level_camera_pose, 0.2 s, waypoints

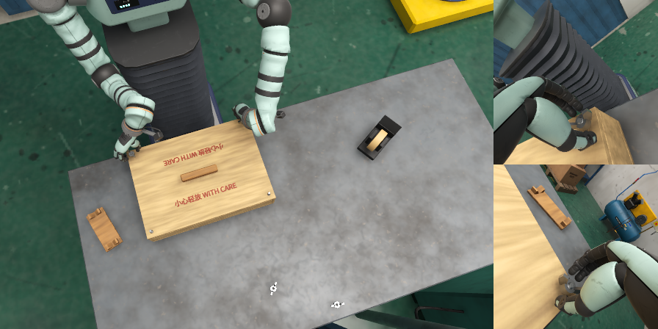R -364 1145 409, 1 100 0, -79 0 -62, 32, tips 13 17 104, 18 62 105, 3 62 105. L 3 1144 529, 0 100 0, 61 0 -79, 32, tips 13 -17 105, 18 -62 105, 4 -62 105. Base. Camera 2091, 1 95 31, 100 -1 0
R409786352501600500421500438032t500500500i500500500m500500500 L501786382500600500561500421032t500500500i500500500m500500500 B500500500

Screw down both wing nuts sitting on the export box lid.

R409780352501600500424500435033i500500499m500501500 L501780382500600500566501424033m499500500
